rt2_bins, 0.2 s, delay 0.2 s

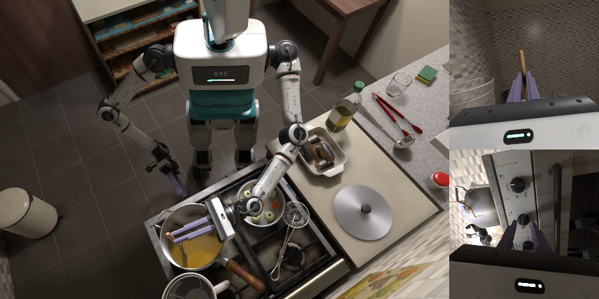R 436 -185 795, 87 49 0, -15 26 -96, 40. L 695 -139 1131, 40 -90 15, -92 -40 0, 11. Base. Camera 864 13 1978, -48 0 -88, 1 100 -1

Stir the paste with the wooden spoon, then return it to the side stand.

0 128 128 128 128 128 128 176 135 150 128 127 128 136 254 128 128 128
